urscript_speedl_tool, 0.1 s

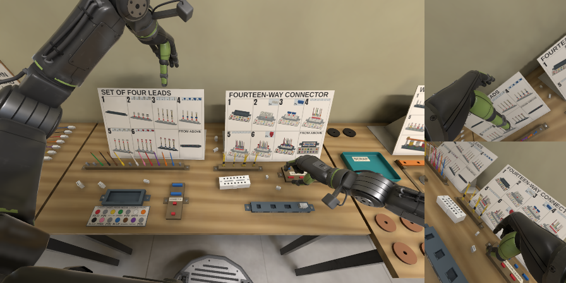R 279 533 307, -21 95 23, -42 -30 85, 19, tips 15 23 125, 15 71 126, 7 43 74, -10 41 66, -21 39 59. L -128 248 495, 0 100 0, -10 0 -99, 96, tips 15 12 123, 21 -106 124, 4 -106 125, -13 -107 122, -28 -104 102. Base. Head 6 49. Camera 1428, 0 75 66, 100 0 0

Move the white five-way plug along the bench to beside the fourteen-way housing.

speedl(in_tool([0.136, 0.124, -0.005, 0.04, 0.00, -0.36]), a=5) # right
rq_move(203) # right
set_thumb([0.000, 0.000, 0.000]) # right
set_index([0.000, 0.000, 0.000]) # right
set_middle([0.000, 0.000, 0.000]) # right
set_ring([0.000, 0.000, 0.000]) # right
set_little([0.000, 0.000, 0.000]) # right
speedl(in_tool([0.000, 0.000, 0.000, 0.00, 0.00, 0.00]), a=5) # left
rq_move(0) # left
set_thumb([0.000, 0.000, 0.000]) # left
set_index([0.000, 0.000, 0.000]) # left
set_middle([0.000, 0.000, 0.000]) # left
set_ring([0.000, 0.000, 0.000]) # left
set_little([0.000, 0.000, 0.000]) # left
set_base([0.000, 0.000, 0.00])
set_head([0.00, 0.00])
